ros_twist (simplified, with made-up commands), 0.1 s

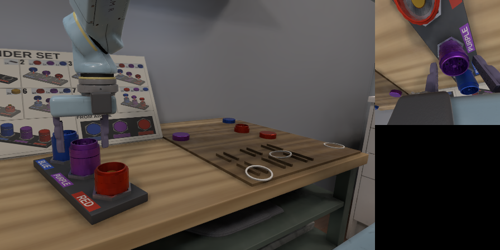R 534 335 74, 0 0 -100, 10 100 0, 62. Base. Camera 73 430 206, 83 -51 -21, -52 -85 2

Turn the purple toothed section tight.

twist: {linear: {x: 0.057, y: 0.006, z: -0.005}, angular: {x: 0.06, y: -0.02, z: 1.83}}
gripper: {position: 0.062}
cmd_vel: {linear: {x: 0.000, y: 0.000}, angular: {z: 0.00}}
